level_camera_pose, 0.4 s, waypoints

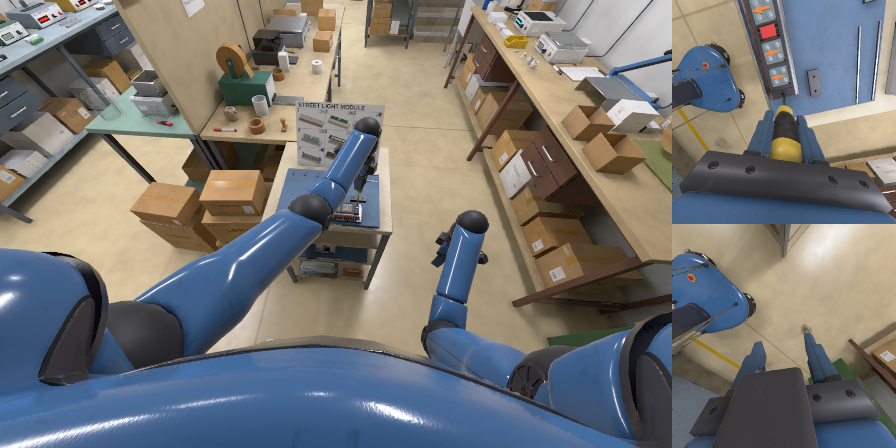R 376 747 332, 0 100 0, 64 0 77, 56. L 90 623 571, 0 100 1, 49 -1 87, 30. Base. Camera 845, 0 84 53, 100 0 0
R594687333500600500564500577056 L523656393500600501549499587030 B500500500

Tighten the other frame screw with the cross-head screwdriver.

L523656393500600501459499591001
